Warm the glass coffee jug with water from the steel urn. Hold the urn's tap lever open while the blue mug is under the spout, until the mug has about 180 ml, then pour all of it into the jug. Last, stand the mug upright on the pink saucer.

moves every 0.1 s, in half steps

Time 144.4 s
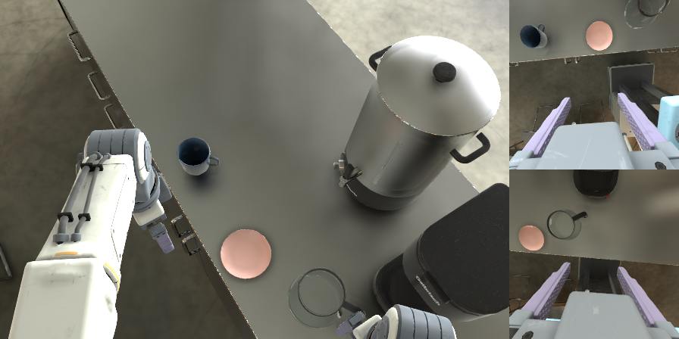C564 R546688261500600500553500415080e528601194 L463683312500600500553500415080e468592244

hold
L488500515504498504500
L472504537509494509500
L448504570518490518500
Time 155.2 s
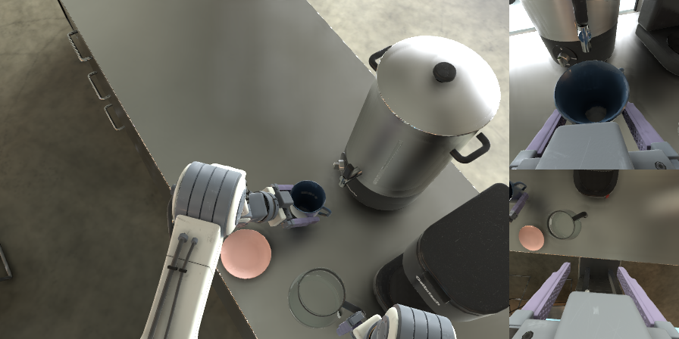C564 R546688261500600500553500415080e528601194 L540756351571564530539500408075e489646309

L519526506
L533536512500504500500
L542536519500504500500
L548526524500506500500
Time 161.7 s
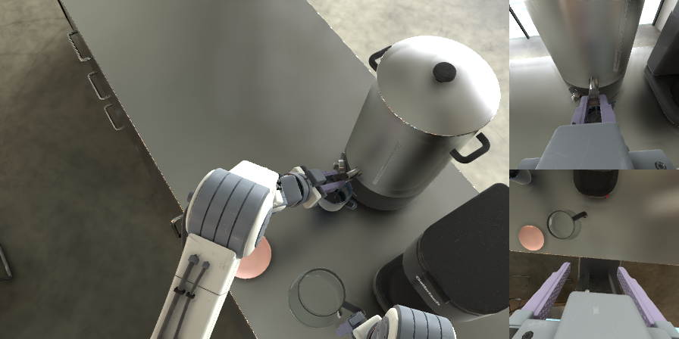C564 R546688261500600500553500415080e528601194 L554732358568560542553500415018e497630298

hold
hold
hold
hold
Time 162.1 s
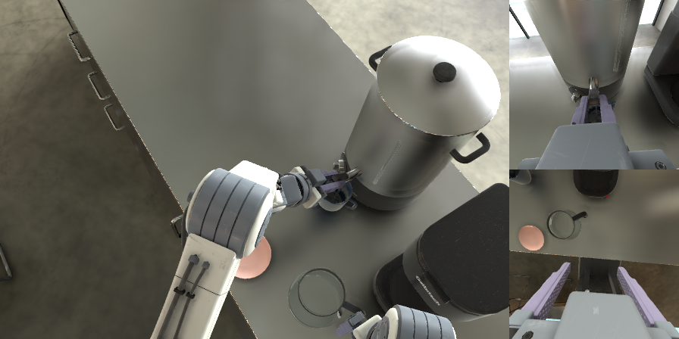C564 R546688261500600500553500415080e528601194 L554732358568560542553500415018e497630298

hold
hold
hold
hold
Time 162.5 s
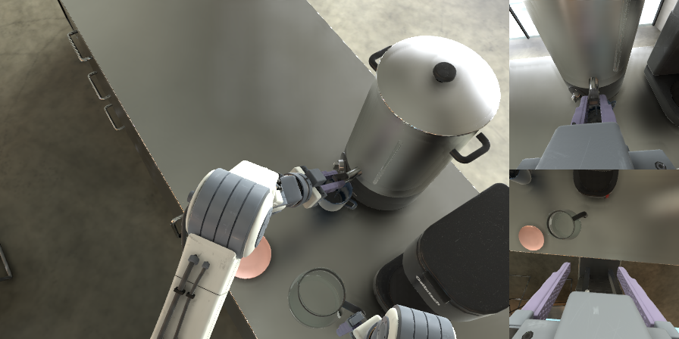C564 R546688261500600500553500415080e528601194 L554732358568560542553500415018e497630298

hold
hold
hold
hold
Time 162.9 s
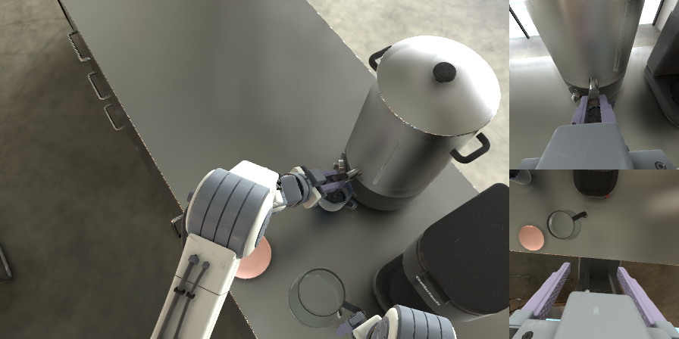C564 R546688261500600500553500415080e528601194 L554732358568560542553500415018e497630298

hold
hold
hold
hold
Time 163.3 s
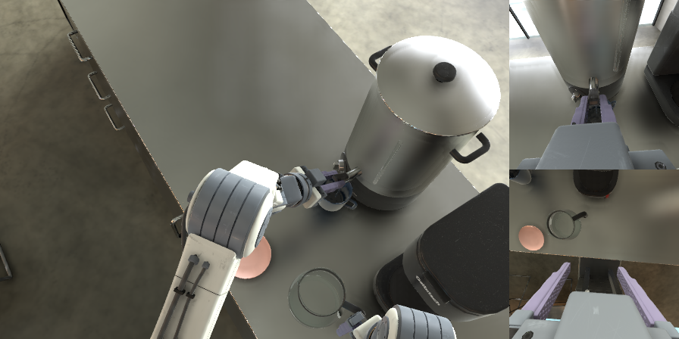C564 R546688261500600500553500415080e528601194 L554732358568560542553500415018e497630298

hold
hold
hold
hold
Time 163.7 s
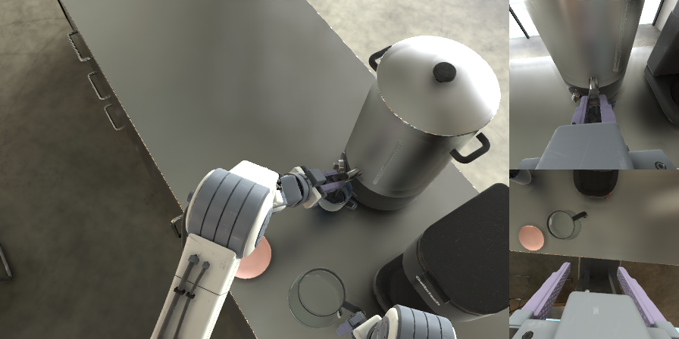C564 R546688261500600500553500415080e528601194 L554732358568560542553500415018e497630298

hold
hold
hold
hold
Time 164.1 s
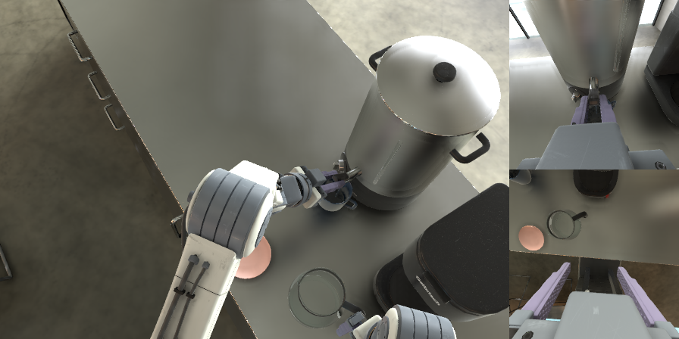C564 R546688261500600500553500415080e528601194 L554732358568560542553500415018e497630298

hold
hold
hold
hold
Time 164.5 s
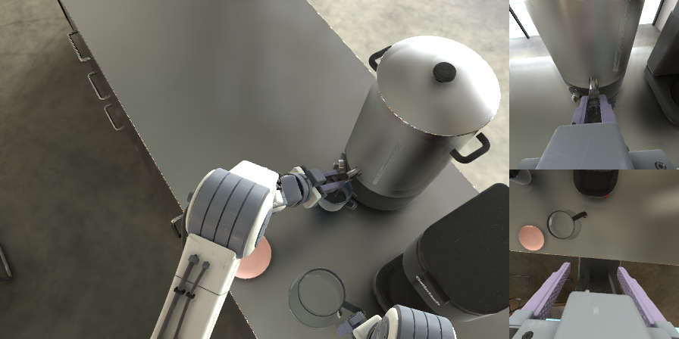C564 R546688261500600500553500415080e528601194 L554732358568560542553500415018e497630298

hold
hold
hold
hold
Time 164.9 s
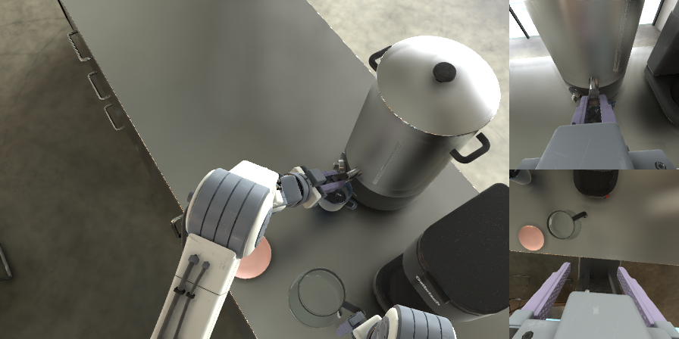C564 R546688261500600500553500415080e528601194 L554732358568560542553500415018e497630298

hold
hold
hold
hold
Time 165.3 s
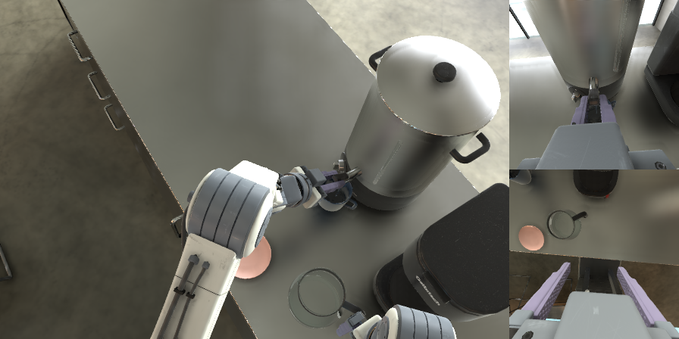C564 R546688261500600500553500415080e528601194 L554732358568560542553500415018e497630298

hold
hold
hold
hold
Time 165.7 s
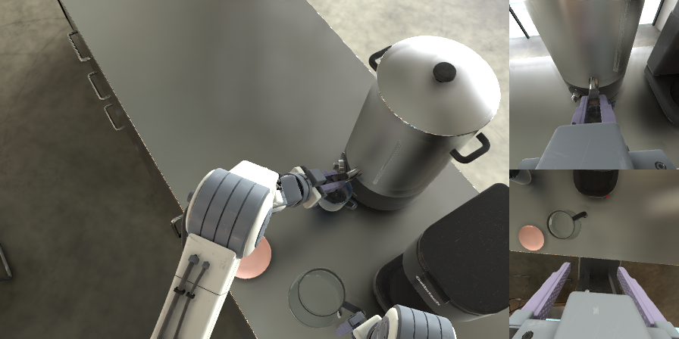C564 R546688261500600500553500415080e528601194 L554732358568560542553500415018e497630298

hold
hold
hold
hold
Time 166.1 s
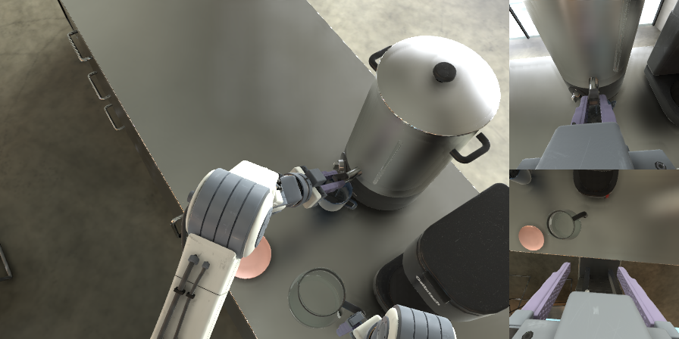C564 R546688261500600500553500415080e528601194 L554732358568560542553500415018e497630298

hold
hold
hold
hold
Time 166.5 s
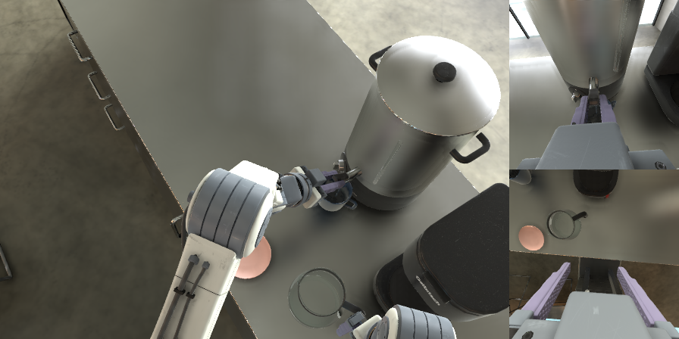C564 R546688261500600500553500415080e528601194 L554732358568560542553500415018e497630298

hold
hold
hold
hold
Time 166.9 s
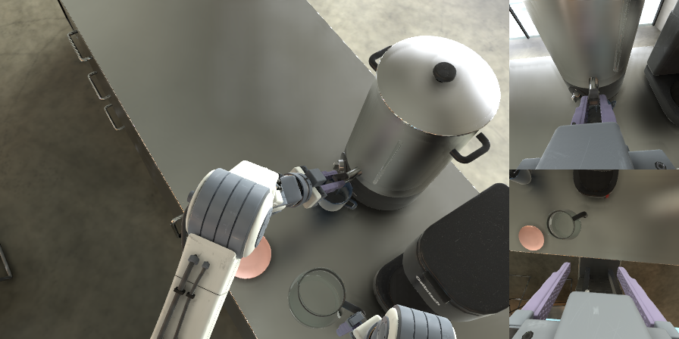C564 R546688261500600500553500415080e528601194 L554732358568560542553500415018e497630298

hold
hold
hold
hold
